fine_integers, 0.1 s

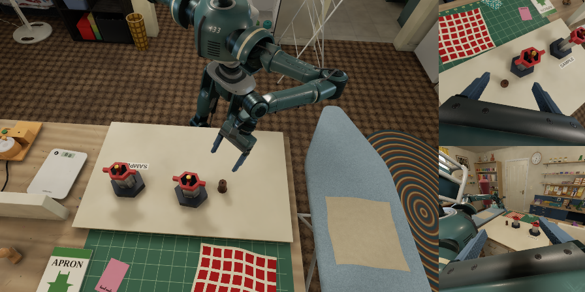R 288 -261 515, 27 96 -12, 94 -24 24, 110. L 417 463 254, 57 3 -82, 6 -100 1, 90. Base. Camera 716 764 980, -37 -40 -84, -76 65 2
28798,-26069,51503,-14008,-13580,-15001,11000,41678,46256,25372,-29854,-993,-9317,8989,0,0,0

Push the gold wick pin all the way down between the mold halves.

28817,-26076,51508,-14014,-13578,-15004,11000,39813,47087,25558,-29880,-971,-9260,8989,-21,2,1
